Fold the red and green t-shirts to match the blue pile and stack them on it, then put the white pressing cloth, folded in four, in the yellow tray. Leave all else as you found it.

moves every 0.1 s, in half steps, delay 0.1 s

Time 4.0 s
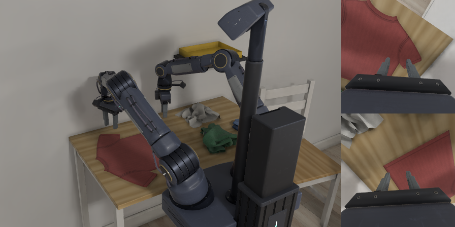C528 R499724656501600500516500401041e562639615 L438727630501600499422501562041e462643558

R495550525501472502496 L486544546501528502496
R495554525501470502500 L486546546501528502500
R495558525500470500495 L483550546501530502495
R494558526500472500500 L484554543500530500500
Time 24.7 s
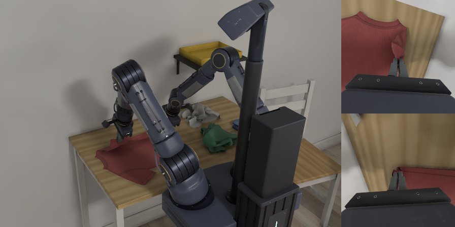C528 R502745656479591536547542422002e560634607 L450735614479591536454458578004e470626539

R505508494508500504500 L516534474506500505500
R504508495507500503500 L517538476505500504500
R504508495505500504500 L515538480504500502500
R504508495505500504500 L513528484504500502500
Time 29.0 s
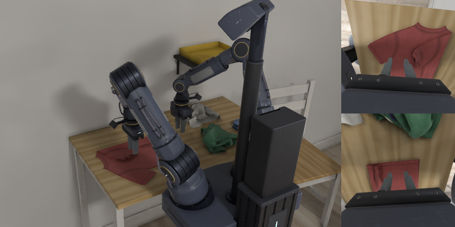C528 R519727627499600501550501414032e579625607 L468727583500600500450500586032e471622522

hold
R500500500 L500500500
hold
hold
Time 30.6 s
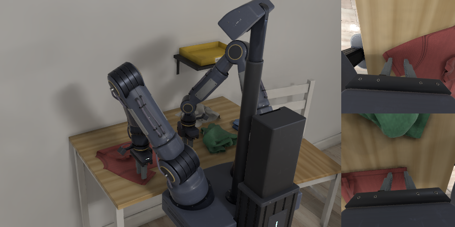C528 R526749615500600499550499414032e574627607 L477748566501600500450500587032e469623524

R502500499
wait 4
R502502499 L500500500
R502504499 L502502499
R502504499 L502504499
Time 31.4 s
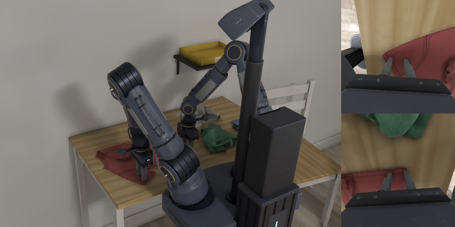C528 R526749615500600499550499414032e573628608 L477749566500600500450500586032e468624526

R502504499 L502504499
R502504499
R502504499 L502502499
R502504499 L502504499
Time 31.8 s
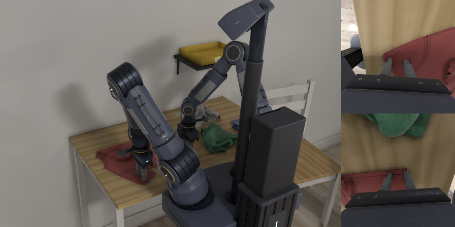C528 R526750615500600499550499414032e572628608 L477750566500600500450500586032e468624527

R502504499 L502504499
R502504499 L502504499
L502504499
hold
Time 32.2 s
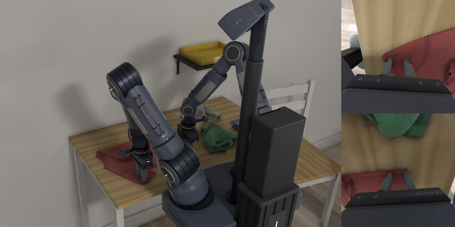C528 R526751615500600500550500414032e572629608 L477751566500600500450500586032e468625528

hold
R502504499500500500495 L502502499500498500495
hold
hold
L502504499
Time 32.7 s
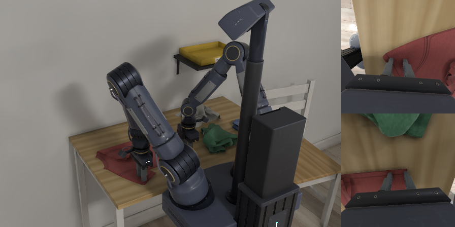C528 R526751615500600500550500414032e571629608 L477751566500600500449500586027e468625528

hold
L502502499
R502502499499500498495 L502502499500500500495
hold
R503504498
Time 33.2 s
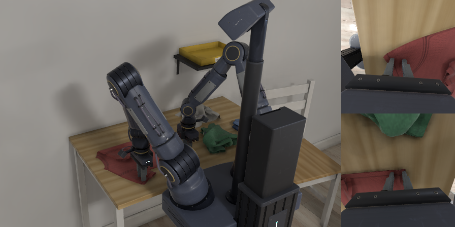C528 R526751615500600500550500414022e571629608 L477751566500600500449500586022e468625528

hold
R503504498500500500495 L502504499500500500495
hold
hold
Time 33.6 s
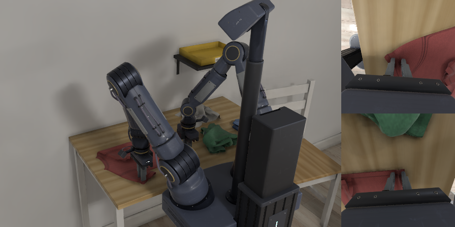C528 R526751615500600500550500414018e571629608 L477751566500600500449500586017e468625528

L502502499
R503504498500500500495 L502502499500500500495
hold
R503504498497500499494 L501502497500500500494
R503504498497500499494 L502504499500500500494
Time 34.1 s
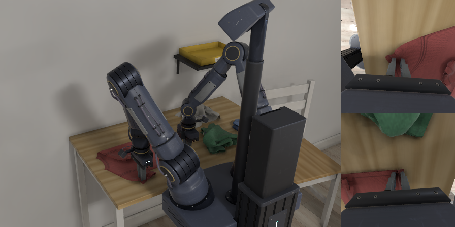C528 R526751615500600500551501414013e571629608 L477751566500600500450500586013e468625528

L502504499
hold
hold
L502502499
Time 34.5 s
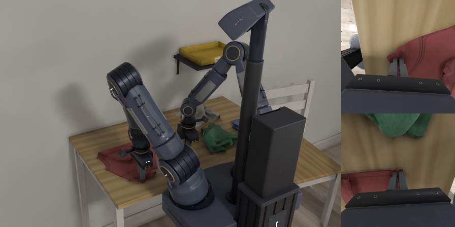C528 R526751615500600499551500414005e572629608 L477751566500600500450500586005e468625528

hold
hold
hold
L501504497
hold
hold
L502502499
hold
L502504499
hold
hold
hold
hold
L501502497
hold
L502504499
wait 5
L502502499
hold
hold
L502504499
hold
hold
hold
L502502499
hold
hold
L502504499
hold
hold
hold
L502502499
hold
hold
L502504499
hold
hold
hold
L502502499
hold
hold
L502504499
hold
hold
R502502499 L500500500
R501492502502500499500 L498484504
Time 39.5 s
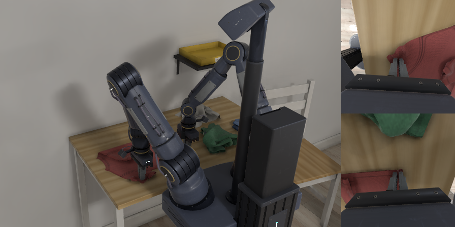C528 R526751615500600499551500414005e572629608 L477751566500600500450500586005e468625528

R501484504 L494466509500498500500
R499480506496500498500 L490454514496498498500
R499482506492500496500 L489450520492500496495
R497486507491500494500 L487454526489500495500
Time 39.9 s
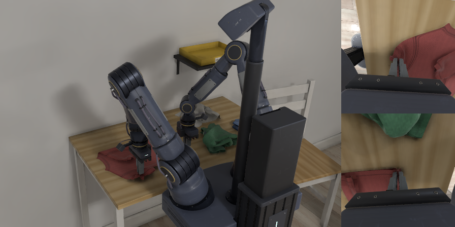C528 R526748616501600498551498414005e573628608 L475744569501600498449502586005e469623523

R495488506491500494500 L487460526489500495500
R496490508488500494500 L486464529490500492500
R497490507488500494500 L486468529490500492500
R499490506489500495500 L484472530489500495500
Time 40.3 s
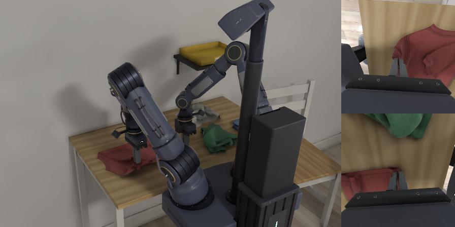C528 R525745618506599490550489414005e574630611 L472735575506599491449511585003e469623523

R498492504489500495500 L483472529489500495500
R498492504489500495500 L482474530489500495500
R497492507491500494500 L483480531491500494500
R497494507491500494500 L483486531491500494500
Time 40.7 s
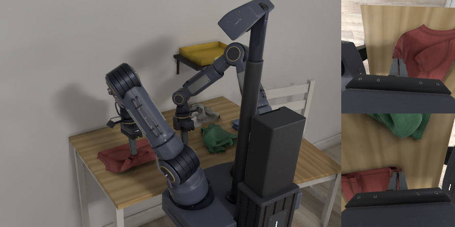C528 R524744619510598483550480416005e574632614 L468730581510598483450520584003e467625528

R497498507491500494500 L483492531489500495500
R497498507488500494500 L483500531488500494500
R497500507487500492500 L482506534487500492500
R496502508487500492500 L481512535487500492500
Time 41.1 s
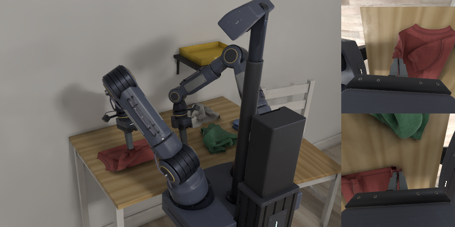C528 R523743621515596475548471418005e572636617 L464729589515596475451529582003e463630536

R496504508487500492500 L481518535487500495500
R497504507485500493500 L481524533487500495500
R499504506487500492500 L483524531487500492500
R499506506489500495500 L483526529490500492500
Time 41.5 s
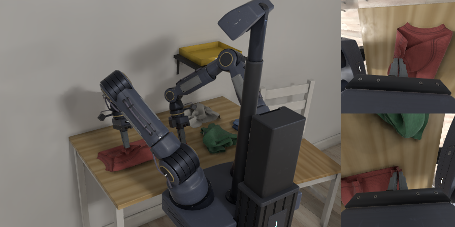C528 R522744623521592465546460421005e569641621 L459733596520592465453540579003e459639547

R498506504492500496500 L487528526492500496500
R499508506494500495500 L487530524493500497500
R499508506495500496500 L489532522493500497500
R499510503493500497500 L489536520493500497500
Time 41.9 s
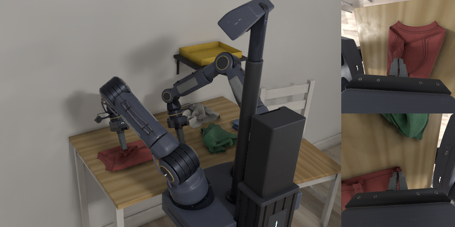C528 R521746624524589460545453424005e566646624 L456739602524589460455547576003e456649557

R500510500493500497500 L493536517493500497500
R500506500 L495524511
hold
hold
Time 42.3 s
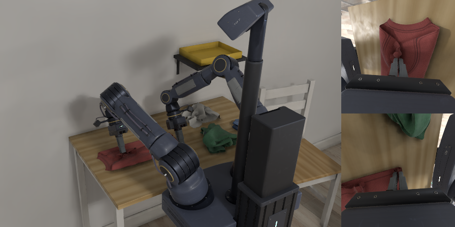C528 R521747624525587457544450425005e564650625 L454746605525586457456550574003e455657563

hold
hold
hold
R502500499
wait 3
R502500499507500503500 L501498497507502503510
R502500499512502506506 L501500497515502507508
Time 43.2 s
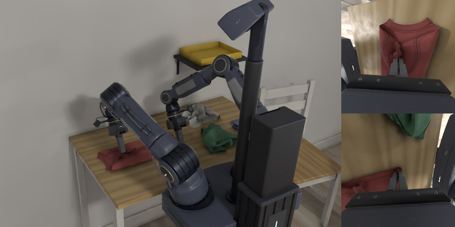C528 R521747624525587457544450425005e564650625 L454746605525587457455550574003e455657563

R502500499516500509500 L502500499516500509500
R501500502517500510511 L503500501516500509511
R499500503517500510500 L501500502517500510500
R499500503517500510500 L499498503517500510500
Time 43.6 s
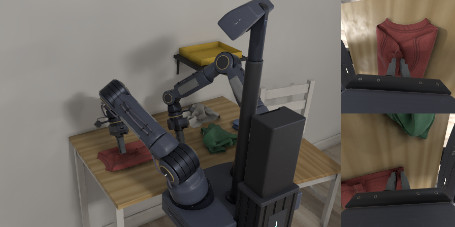C528 R521748624520592466546461420016e567645623 L454746605520592466454539579011e455652559

R498500504521500512500 L498500504520500511500
R497502507523500516500 L497502507524500513500
R496500508526500516500 L495500511527500515500
R495500511525500515500 L494500512527500515500
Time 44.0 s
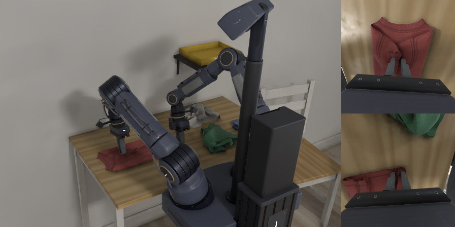C528 R520748626511597480549477416016e569639619 L453746606512597480451523584016e456646553

R492500513518500509500 L492500513517500510500
R493500517511500505500 L491500516509500506500
R488500525505500504500 L489498522505500504500
R483500529505500504500 L485498525505500504500
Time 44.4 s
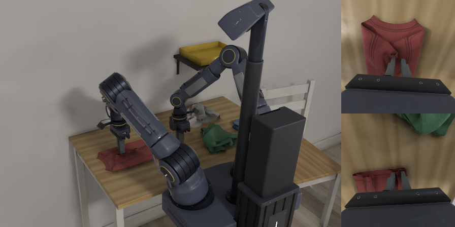C528 R518749629504600494550493414016e570635615 L451747609504600494450507586016e457642550

R483500529505500504500 L487498526505500504500
R483498529505500504500 L488498525507500503500
R488498525505500504500 L489496520507500503500
R493496517506500501504 L492496513505500504504
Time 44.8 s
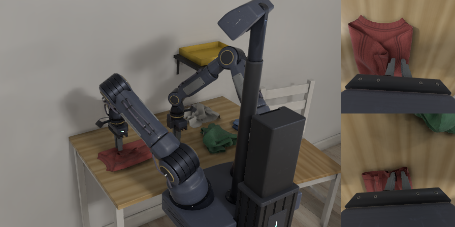C528 R514749635501600497550497414016e569637617 L448747615502600498450503586016e457644552

R496488508 L496488505
R497476499501500502508 L500476500501500502508
R497456495 L501456497
R497438492500500500508 L502440496500500500504
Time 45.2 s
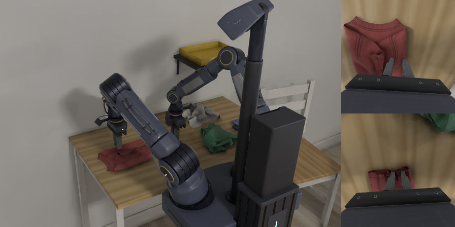C528 R513746637500600499550499414020e569637616 L447744617500600500449500586024e457643551

R494422492 L501424494
R493410490500500500504 L502416492500500500504
R495400489 L502406489
R495402486 L503408486
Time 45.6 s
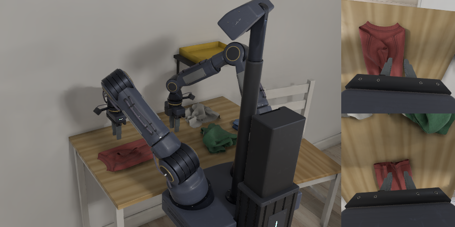C528 R511730636500600500550500414032e574630612 L447729616500600500449500586032e460637546

R498438490 L503440491
R501478497
hold
hold
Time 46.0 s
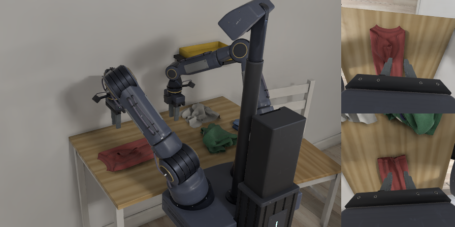C528 R511717634500600500550500414032e578626608 L447716614500600500449500586032e463632541

R504506495500502500497 L494500495499514498500
R505512494500504500496 L486500490499526498500
R505514494500506500500 L483502490499532498500
R507514495501506502500 L484502491499532498500
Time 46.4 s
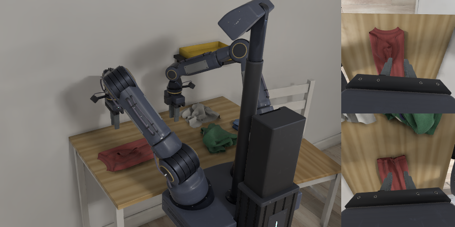C528 R511718634500600499550499413032e577627608 L446717614501600499455501590032e462633541

R505514494501504502500 L486504490498530497500
R505514494500504500496 L486506490498530497497
R505516494500506500500 L487506492499532498500
R507516495500506500500 L487508492499530498500
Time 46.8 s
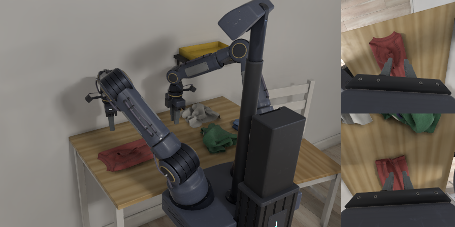C528 R512721633500600500546500411024e577627608 L442718612503600498480503598032e459635541

R505516497500504500500 L487508492499530498496
R505518497500504500496 L487510492501530497500
R507518495500506500500 L488510494501530497500
R505516497500506500500 L488512494499530498500
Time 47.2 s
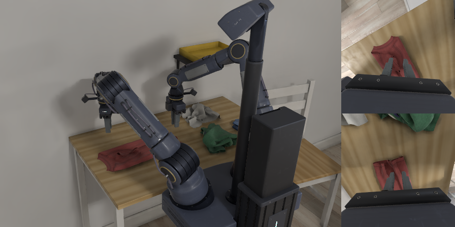C528 R512725632500600500543500410020e576627608 L439720610503600496501504600028e457637540

R505516497500506500500 L490512492499532498500
R505518497501504502496 L490512492499532498500
R504520495501504502500 L490512492499530498500e482520503
R505520497500506500500 L491514494498530497497
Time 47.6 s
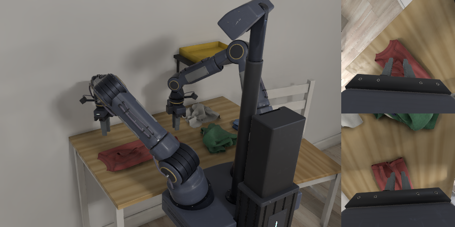C528 R513729632500600500539500408016e575628609 L436723609504600495527504596028e454640540

R503518498500506500500 L491516494498530497500
R504518499500504500500 L493514493499532498500
R504520499 L494514495499530498500
R504520499500502500497 L494516495501528497500
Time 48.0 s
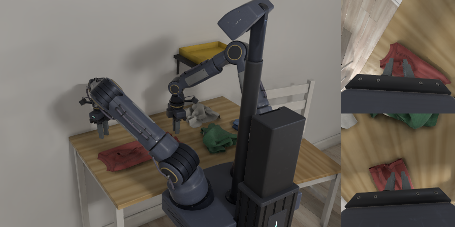C528 R514734631500600500535500406016e574629610 L433726608505600492548504588025e451643540

R503522498 L494520495499526496500
R503522498 L494522495499528496500
R504522499 L495526496499528496500
R504522499 L497528495501528497500
